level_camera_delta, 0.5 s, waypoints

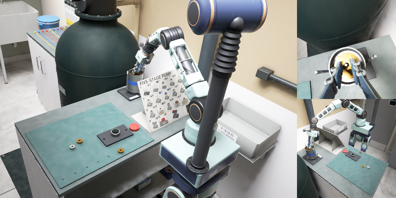R -13 801 1558, -30 89 35, 77 0 64, 23. Base. Camera 974, 5 55 84, 100 -8 0

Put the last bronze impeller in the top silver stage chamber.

R500501500500500500515 B500500500
